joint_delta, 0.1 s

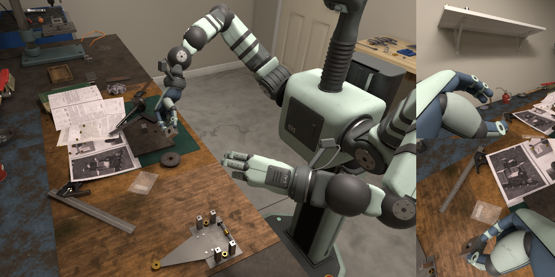R joints 150 42 48 108 42 -27 55, 511 -121 1084, 9 85 -51, 58 -46 -67, 10, tips 13 23 104, 13 54 105, 6 38 53, -9 36 47. L joints 166 20 -27 119 -74 -4 -6, 467 164 1162, 14 -86 -49, -85 14 -51, 38, tips 13 -13 104, 20 -64 105, 5 -65 105, -9 -33 55. Torso joints 655. Base. Camera 711 519 1544, -36 -71 -60, -90 45 0

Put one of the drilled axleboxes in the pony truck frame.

R454579554553390545541490t504535484i506468482m500500500r500500500 L382636670501513537394501t500500500i501499500m500500500r500500500 B500500500
